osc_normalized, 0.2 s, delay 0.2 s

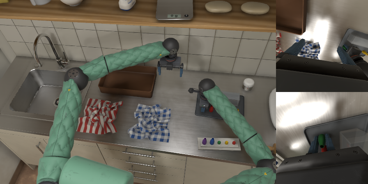R 799 -343 19, 0 0 -100, 100 -3 0, 23. L 876 -136 218, 0 0 -100, 0 -100 0, 110. Base. Camera -120 -258 1351, 58 20 -79, 20 -98 -10

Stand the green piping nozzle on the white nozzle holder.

[-0.001, -0.003, 0.152, 0.000, 0.000, 0.000, 0.64, 0.000, 0.000, 0.000, 0.000, 0.000, 0.000, -1.00, 0.000, 0.000, 0.000]
